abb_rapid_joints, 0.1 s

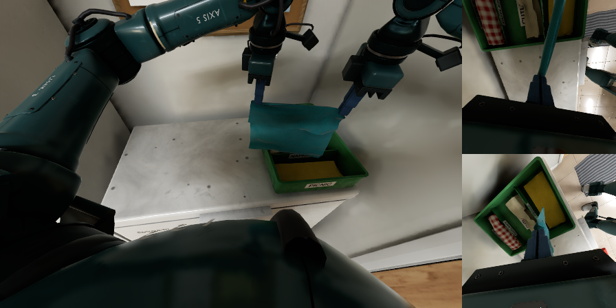R joints 101 32 -80 90 92 -101 -34, 508 -135 289, 15 0 -99, -99 -5 -15, 2. L joints 99 23 -79 88 -89 102 -22, 498 74 287, 13 1 -99, -99 -6 -13, 2. Torso joints 434. Base. Camera 103 23 509, 62 20 -75, 31 -95 0
T_ROB_R: MoveAbsJ [100.8,32.0,-80.5,90.5,91.9,-100.5,-33.8], vmax, fine, tool0;
T_ROB_R: g_MoveTo 1.9;
T_ROB_L: MoveAbsJ [99.4,22.8,-78.6,87.7,-89.0,102.4,-21.6], vmax, fine, tool0;
T_ROB_L: g_MoveTo 2.0;
Set_torso [434.3];
Set_base [0.0,0.0,0.0];

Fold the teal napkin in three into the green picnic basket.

T_ROB_R: MoveAbsJ [100.8,31.9,-80.5,90.4,91.9,-100.6,-33.8], vmax, fine, tool0;
T_ROB_R: g_MoveTo 4.9;
T_ROB_L: MoveAbsJ [99.4,22.9,-78.6,87.8,-89.0,102.4,-21.6], vmax, fine, tool0;
T_ROB_L: g_MoveTo 5.5;
Set_base [-0.7,2.5,-1.8];
